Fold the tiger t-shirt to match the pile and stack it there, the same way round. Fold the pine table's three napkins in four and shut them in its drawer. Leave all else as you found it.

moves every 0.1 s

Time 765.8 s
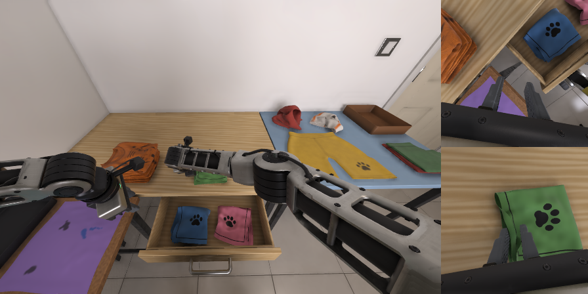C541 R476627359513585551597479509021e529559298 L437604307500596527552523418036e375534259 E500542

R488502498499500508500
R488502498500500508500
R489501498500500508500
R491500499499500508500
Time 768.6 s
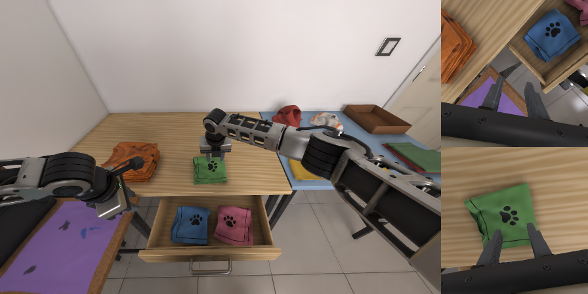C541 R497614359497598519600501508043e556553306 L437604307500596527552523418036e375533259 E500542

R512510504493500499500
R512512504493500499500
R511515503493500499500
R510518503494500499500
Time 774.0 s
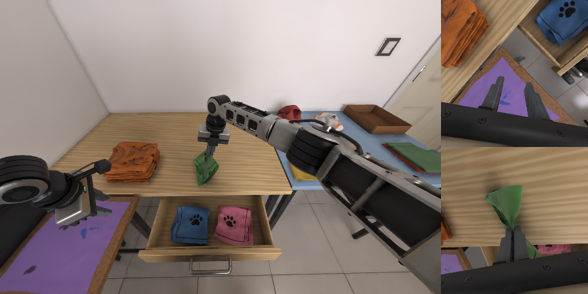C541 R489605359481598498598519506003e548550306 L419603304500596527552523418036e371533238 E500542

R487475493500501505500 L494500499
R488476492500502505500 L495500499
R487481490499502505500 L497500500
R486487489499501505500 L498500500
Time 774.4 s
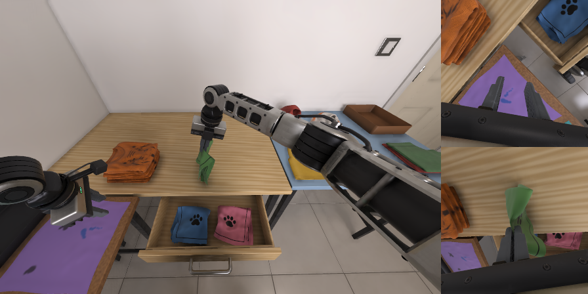C541 R484596355473596499596527503003e551548307 L417603303500596527552523418036e371533236 E500542

R487493488500501504500
R487498487500501503500e503500501
R487500485500500503500e502502501
R487500484
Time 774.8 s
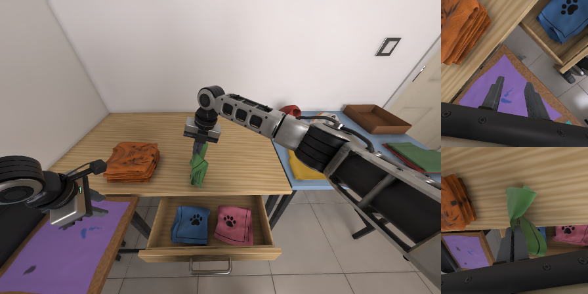C541 R478595349469595499595531503003e553549307 L417603303500596526552523418036e371533235 E500542

R487500482500500503500
R487500481499500503500
R487500479499500503500
R487500477500500503500
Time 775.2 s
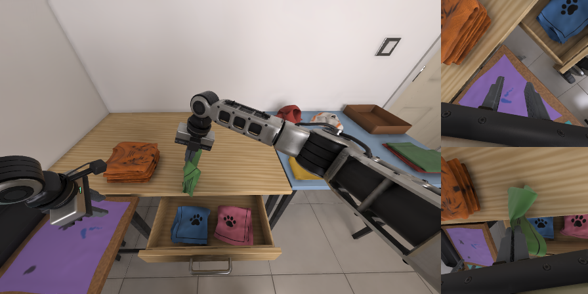C541 R472595340465594499594535502003e554552306 L417603303500596526552523418036e371533235 E500542

R487500476500501503500
R487501475
R487501473500500502500
R486501471500500503500
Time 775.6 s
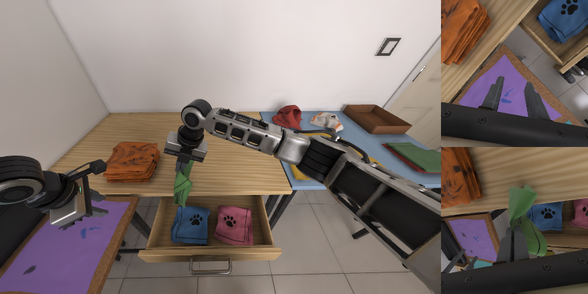C541 R467595329462593499593538502003e554555305 L417603303500596526552523418036e371533235 E500542

R487501470500500503500
R487501469499500503500e499505498
R486502468499500503500e498505498
R487502469500500503500
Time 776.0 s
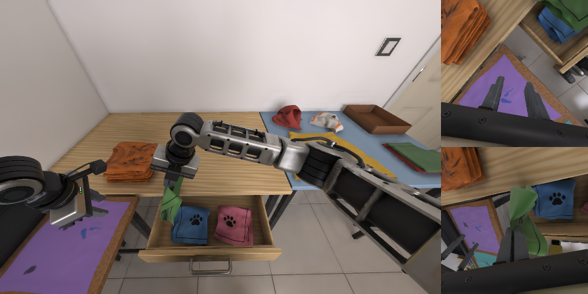C541 R461596315458591499591542501003e554558304 L417603303500596526552523418036e371533235 E500542

R492501480
R498500493
R500500499499500500500
hold
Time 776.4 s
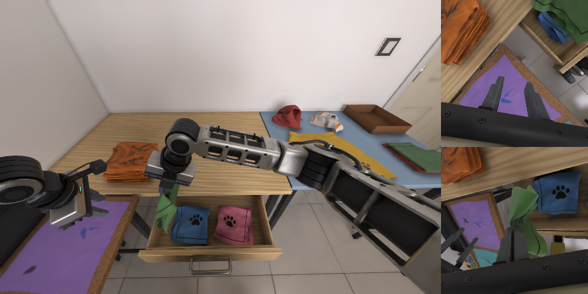C541 R459596312457590499590543501003e553559303 L417603303500596526552523418036e371533235 E500542

R500500501
hold
hold
hold
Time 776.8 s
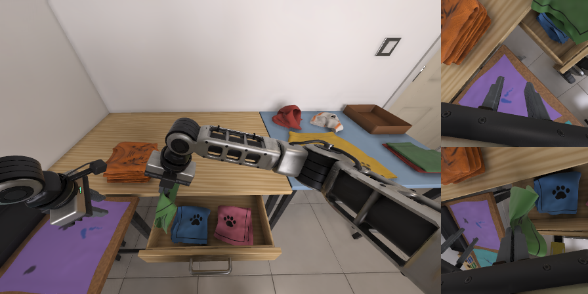C541 R459596312457590499590543501003e553559303 L417603303500596527552523418036e371533235 E500542

hold
hold
hold
hold
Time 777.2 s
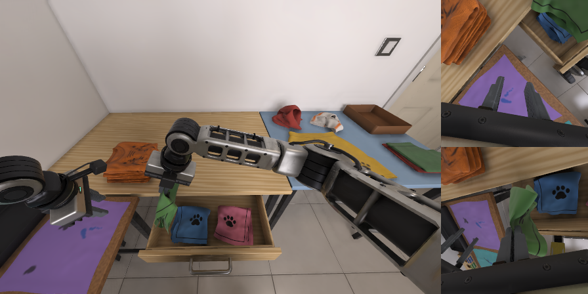C541 R459596312457590499590543501003e553559303 L417603303500596527552523418036e371533235 E500542

hold
hold
hold
hold
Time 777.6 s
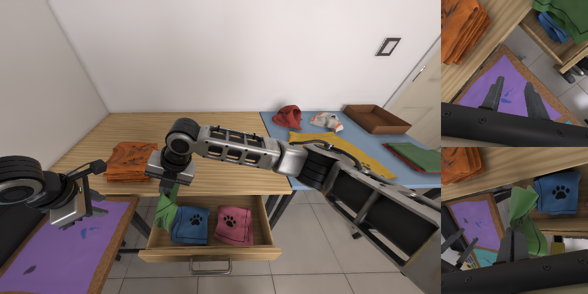C541 R459596312457590499590543501003e553559303 L417603303500596526552523418036e371533235 E500542

hold
hold
hold
hold
hold
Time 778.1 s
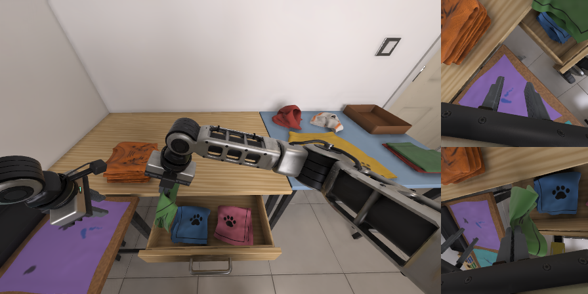C541 R459596312457590499590543501003e553559303 L417603303500596526552523418036e371533235 E500542

hold
hold
hold
R497509496
R494517493
